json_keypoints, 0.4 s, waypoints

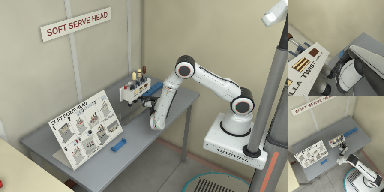R 698 -69 126, 96 -27 -9, -27 -96 0, 0, tips 30 63 114, 25 67 176, 9 62 106, -14 57 94, -31 55 85. Base. Camera -67 1296 1128, 41 -74 -53, -87 -50 1
{"arm": {"points": [582.8, -35.6, 136.2, 700.5, -58.9, 125.6, 695.0, -78.1, 125.7], "thumb": [29.9, 62.6, 113.9], "index": [24.6, 66.7, 176.3], "middle": [8.9, 61.8, 105.7], "ring": [-14.0, 57.1, 94.1], "little": [-31.2, 55.1, 85.2]}, "base": [0.0, 0.0, 0.000]}

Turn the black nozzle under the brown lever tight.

{"arm": {"points": [597.5, -43.4, 137.1, 715.3, -66.0, 126.5, 710.0, -85.2, 126.6], "thumb": [30.2, 63.2, 113.8], "index": [23.9, 68.0, 176.6], "middle": [8.8, 61.4, 105.2], "ring": [-14.3, 57.5, 93.7], "little": [-31.8, 55.0, 85.8]}, "base": [0.3, 0.1, 0.000]}
